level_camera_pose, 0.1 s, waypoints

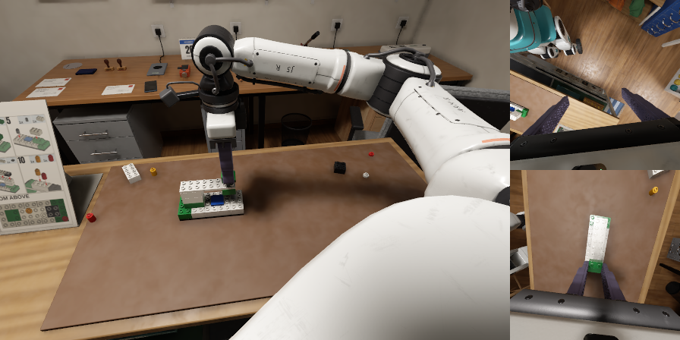R -61 379 399, 1 100 0, -11 0 99, 30. L -454 97 -147, 0 100 0, -73 0 -68, 128. Base. Head -43 43. Camera 1372, 0 68 73, 100 0 0
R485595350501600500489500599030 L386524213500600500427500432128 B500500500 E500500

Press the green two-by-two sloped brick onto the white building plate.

R484597349501600500490500599000 E503500
